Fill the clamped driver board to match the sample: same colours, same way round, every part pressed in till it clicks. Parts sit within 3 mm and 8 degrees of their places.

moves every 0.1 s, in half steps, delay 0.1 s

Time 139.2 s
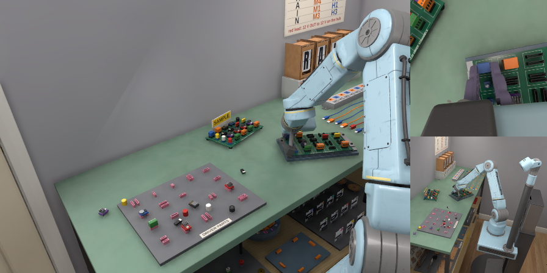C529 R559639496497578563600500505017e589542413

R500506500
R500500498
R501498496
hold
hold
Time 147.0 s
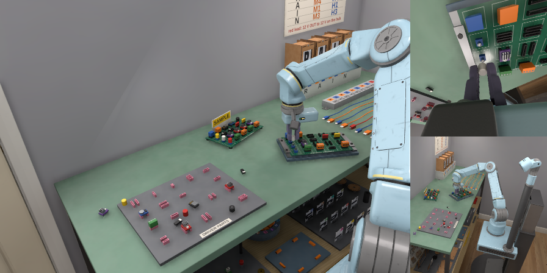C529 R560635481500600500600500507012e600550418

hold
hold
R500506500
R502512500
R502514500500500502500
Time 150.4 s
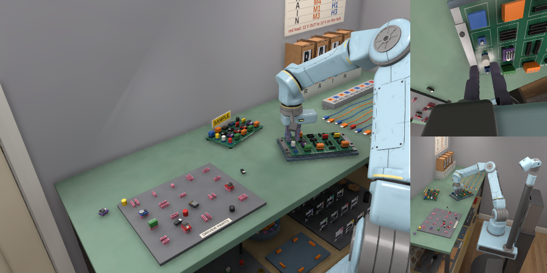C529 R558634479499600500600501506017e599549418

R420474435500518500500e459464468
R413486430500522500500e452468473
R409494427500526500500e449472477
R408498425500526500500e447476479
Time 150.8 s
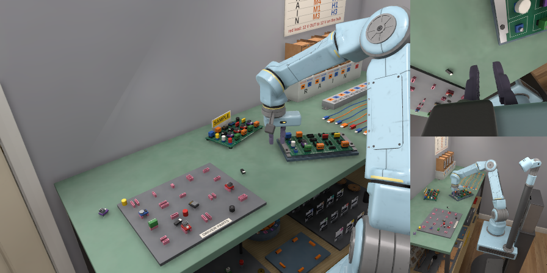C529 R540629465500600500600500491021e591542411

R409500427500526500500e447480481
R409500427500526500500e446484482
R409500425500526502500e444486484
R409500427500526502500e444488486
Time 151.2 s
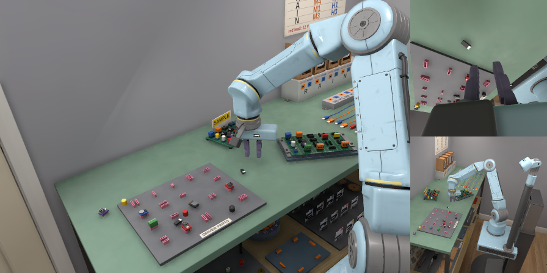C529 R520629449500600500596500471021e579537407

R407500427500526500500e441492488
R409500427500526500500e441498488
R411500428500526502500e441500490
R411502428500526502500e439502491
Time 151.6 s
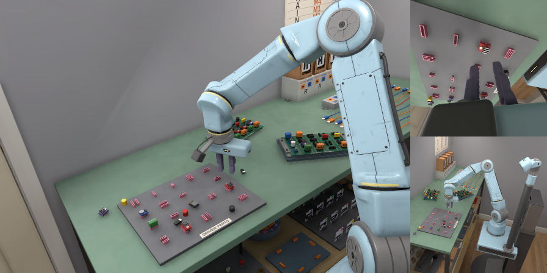C529 R501629432500600500588500453021e566535404

R409504427500526500500e434506493
R412510432500524500500
R422518438500518502500
R441524453500510502500
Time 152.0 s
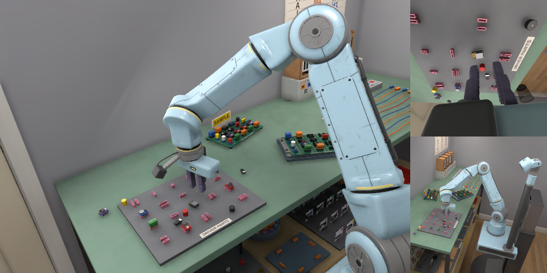C529 R482630417501600500578500437021e551536402

R466524472500504502500
R488518490
R496508497
R500502500500500500500
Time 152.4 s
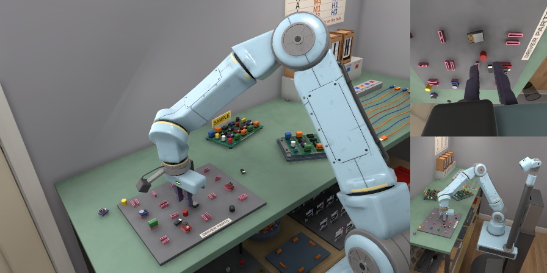C529 R475635411500600500576500435021e543539402

hold
hold
hold
R500514500498500500500
R500528500
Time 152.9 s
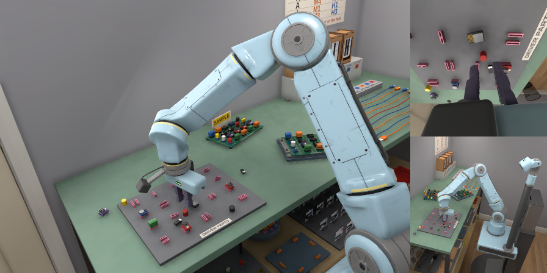C529 R475635411500600500575500434021e543539402

R500534500
R500530498
R500524498e493512515
R500518500
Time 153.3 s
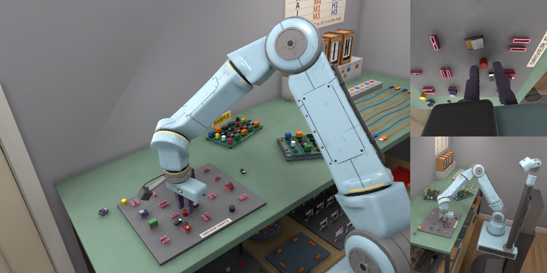C529 R475641411500600499575499434021e541542404

R502510500
R503506496
hold
hold
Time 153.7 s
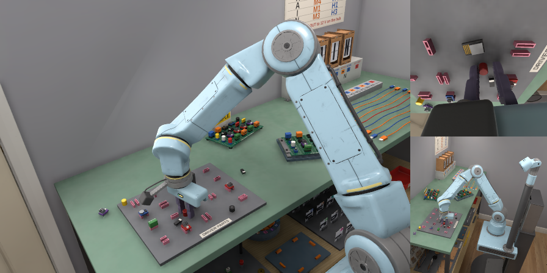C529 R476644411500600499575499434021e540543406

R500500500500500500478
hold
hold
hold
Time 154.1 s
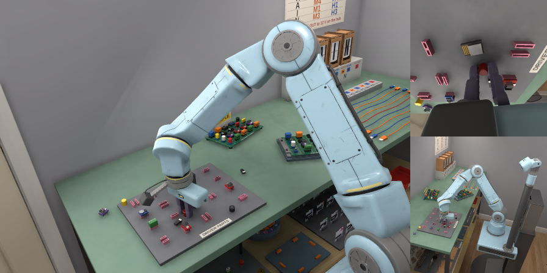C529 R476644411500600499575499434013e540543406

hold
hold
hold
hold
R500486500
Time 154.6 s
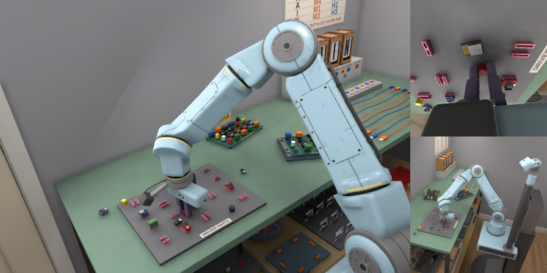C529 R476644411500600499575499434012e540543406

R502468502
R518448513
R540438529
R565448546
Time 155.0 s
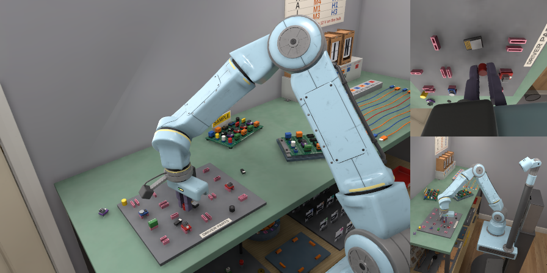C529 R477638412500600500575500434012e544540404

R583466561e573478490
R592482569e571484498
R595492569e563488497
R596498567e557492498
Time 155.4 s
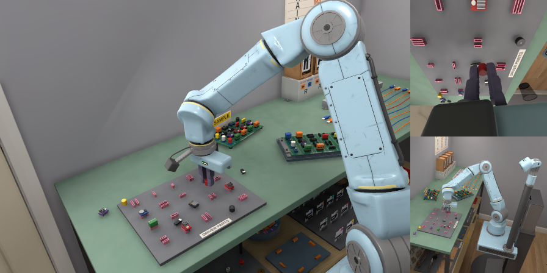C529 R494629424500600499575500434012e559535401

R594500569e555496501
R595500569e550498503
R594500569e548502504
R594500569e547506508
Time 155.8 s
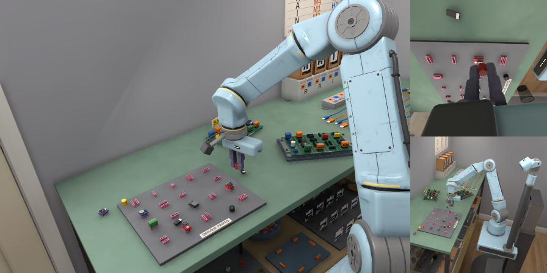C529 R514629440500600499576500435012e571533401

R595500569e547508512
R595500569500502498500e546510514
R594502569e546514516
R594504569e543518520
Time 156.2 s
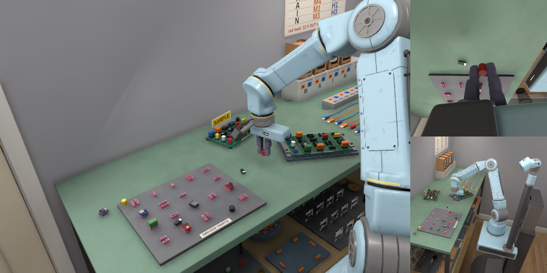C529 R535629455500600499575500434012e582535404

R592506567e543520522
R585512561e540524525
R574520554e534526526
R545524534e521520520
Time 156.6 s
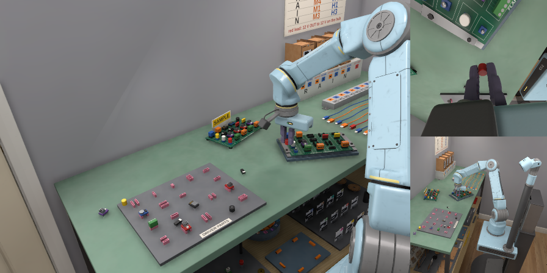C529 R555630470500600499575500434012e591540409

R520522516e512514514
R506514503
hold
hold
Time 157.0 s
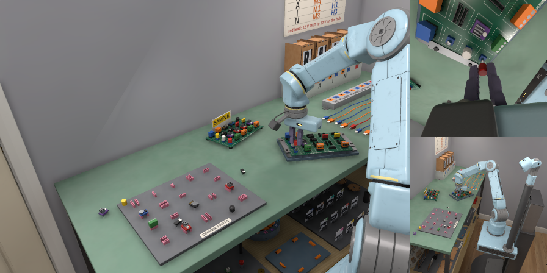C529 R561635475500600500575500434012e594543412

hold
R500508500
R500514500
R500514500502500500500
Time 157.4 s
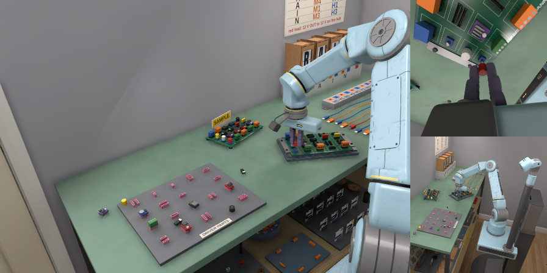C529 R561635475500600500575500434012e594543412

R500512500
R500514500
R500520500
R500518500
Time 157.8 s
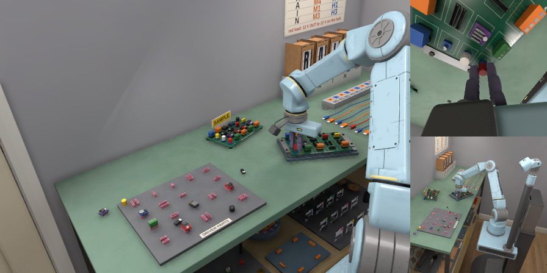C529 R561639475500600501575500434012e595544413

R500516500
R500516500
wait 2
R500506500
R500500500
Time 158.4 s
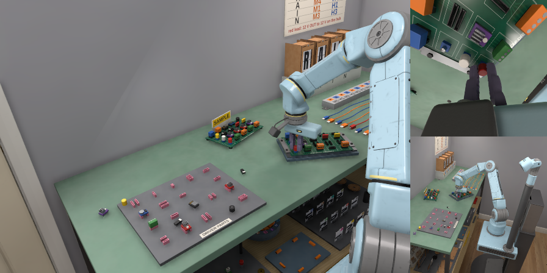C529 R561640475500600501575500434012e594545414

R500498500
hold
hold
R500498500500500500510
R500498500500500500505
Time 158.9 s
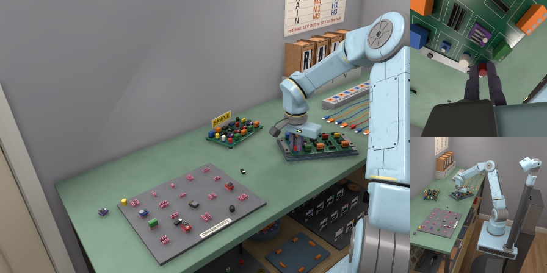C529 R561640475500600501575500434012e594545414

hold
hold
R500498500
R498500502
R498492502
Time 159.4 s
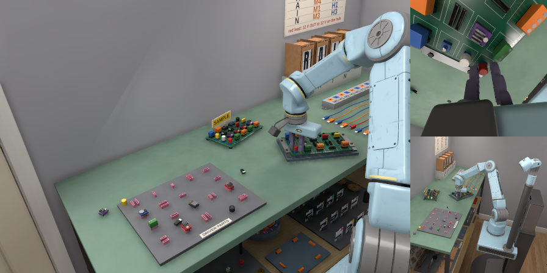C529 R561640475500600501575500434017e594545414

R498478500
R483462493500506500509
R454452484500514500500
R421458474500524500500e458478483
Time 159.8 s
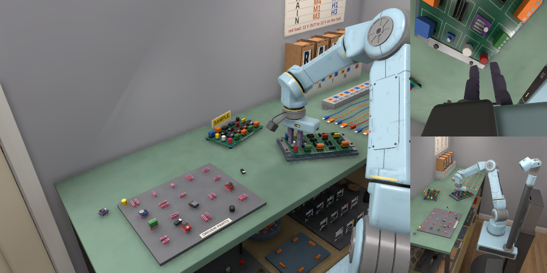C529 R558634474500600501573500431017e593543412

R397474464500534500500e447484489
R389492460500538500500e440490496
R384500457500538500500e435494501
R391512461500536502500
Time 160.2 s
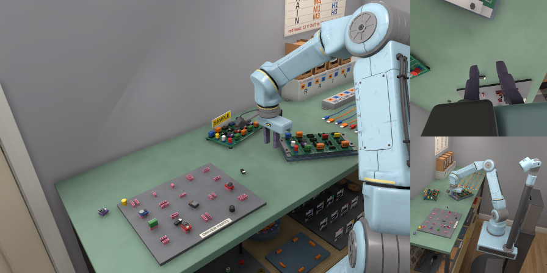C529 R536629466501600501553500415026e582539409

R405526465500532502500
R431532476500524502500
R464530488500512500500
R487524496500504500500
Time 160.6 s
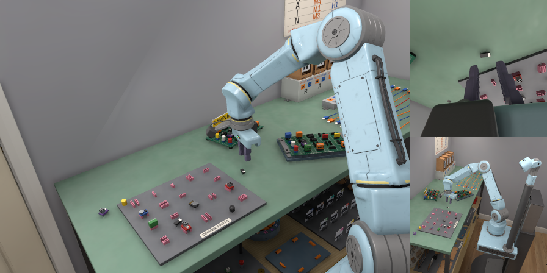C529 R518634459500600500534500406026e569540411

hold
hold
hold
hold
R500514500
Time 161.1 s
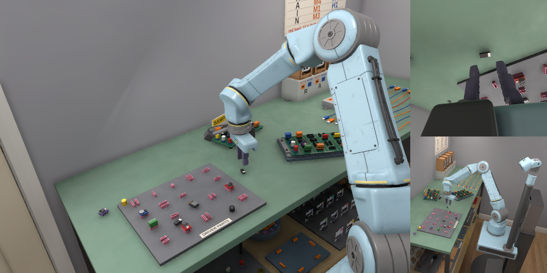C529 R517636459500600500533500406026e567541412

R500526500
R500532500
R500530498
R500526498e502512514
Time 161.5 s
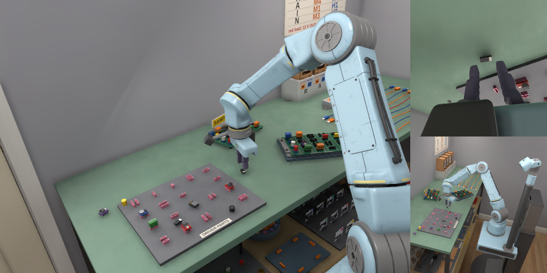C529 R517640459500600500533500406026e567542414

R500518500
R502512498
R501506496
hold
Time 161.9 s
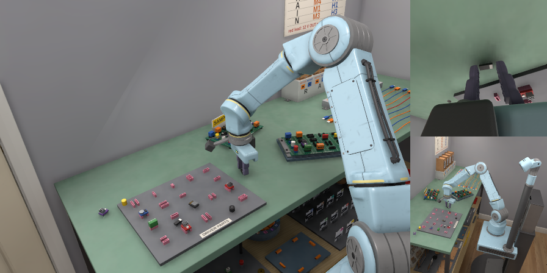C529 R517645458500600500533500406026e567544417

hold
R500500500500500500473
hold
hold
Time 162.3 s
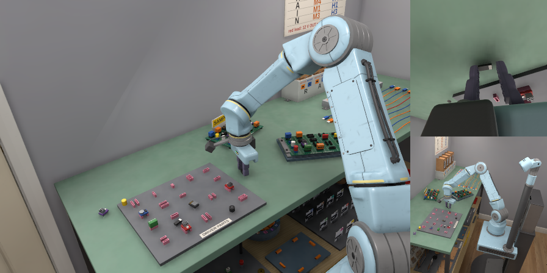C529 R517646458500600500533500406026e567544416

hold
hold
hold
hold
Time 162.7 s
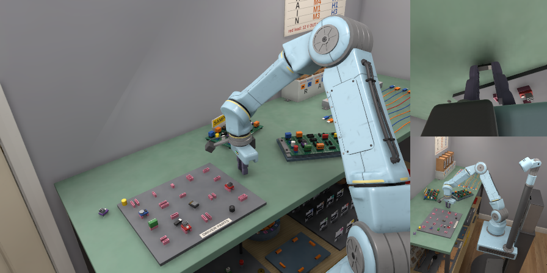C529 R517646458500600500533500406019e567544416

hold
R500486500
R504470503500502500500
R521450510500516500500
R539440519500532500500
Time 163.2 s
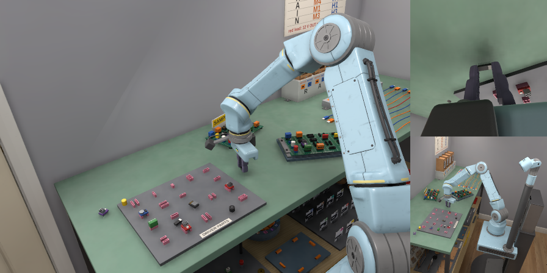C529 R517642458500600500533500406019e567543415

R558450526500548500500
R569468532500560500500e527486482
R577482536500566500500
R581490536500566500500
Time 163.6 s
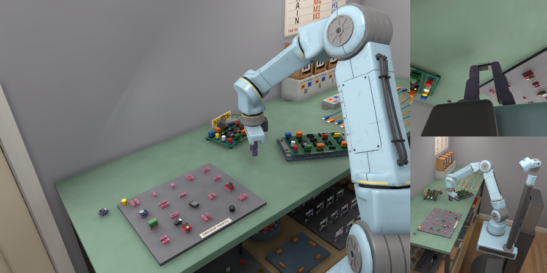C529 R527633463500600500505500400019e572538409

R577494538502566500500
R581496538502566500500
R581500536500566500500e523506506
R581500536500566500500e525508510
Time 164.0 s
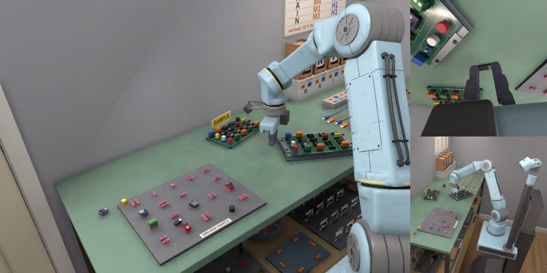C529 R546630472500600500450500413019e576538408

R579500536500566500500e518510511
R581502538502568500500e518512515
R581506538502568500500e517514517
R579506536500564500500e517516521
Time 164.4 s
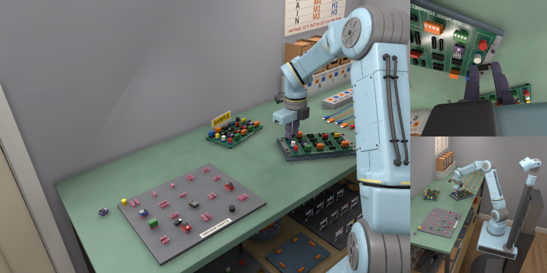C529 R564631481500600500414500449019e581540411

R577512536500556498500e518520525
R571518533500544498500e520524526
R545522520500524500500
R521522510502510500500
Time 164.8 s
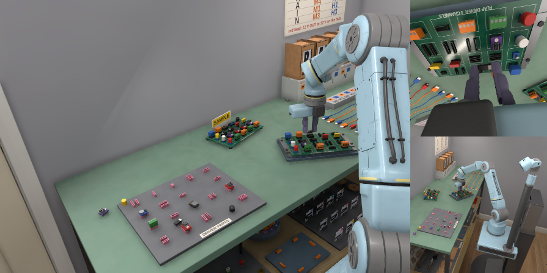C529 R581633489500600499401500489019e585544416

R505514505
hold
R500500500
hold
R500502498
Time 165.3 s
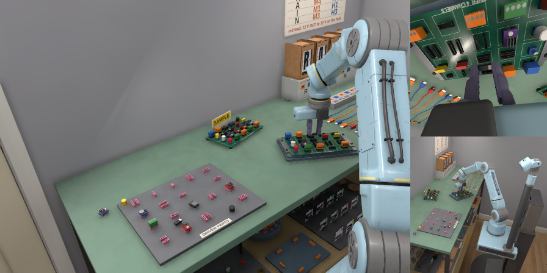C529 R583636490500600500400500494019e586546418

R498508498498500502500
R498514500
R500516500
R500512498
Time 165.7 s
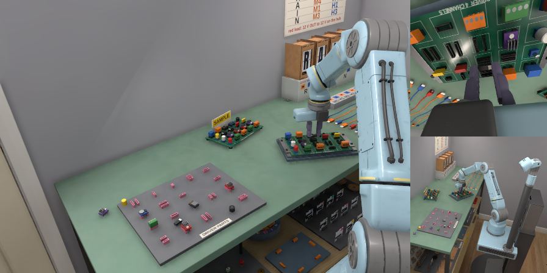C529 R583638490499600499400499494019e586547419

R500512500
R500514500
R500518500e490506508
R500522500e486506510
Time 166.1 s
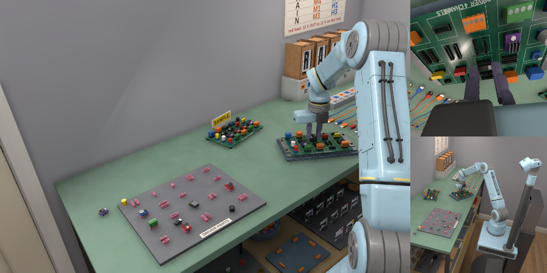C529 R583640490499600499400499494019e586547419

Re490506508
hold
hold
R500506500
R500500500
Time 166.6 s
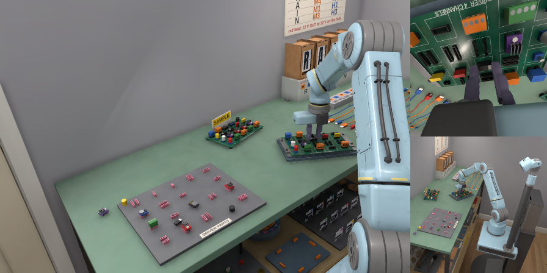C529 R583641490499600499400499494019e585548420

R500498500
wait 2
R500498500500500500510
R500498500500500500505
hold
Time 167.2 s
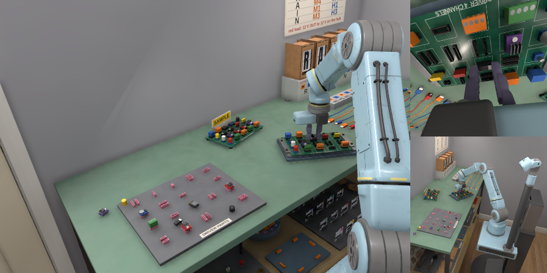C529 R583641490499600499400499494020e584547420

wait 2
R500500500
R502492500
R502478498
R490466488498496500500
